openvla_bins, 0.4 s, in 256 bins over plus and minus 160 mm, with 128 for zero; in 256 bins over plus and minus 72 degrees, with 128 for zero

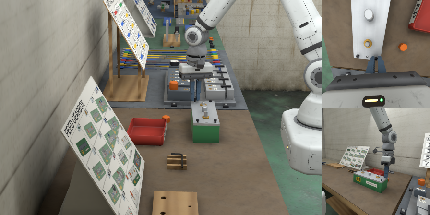R 120 -38 1921, -1 94 33, -98 5 -19, 8. Base. Camera 672, 1 -95 -33

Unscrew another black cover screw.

128 127 128 128 73 109 0 128 128 128
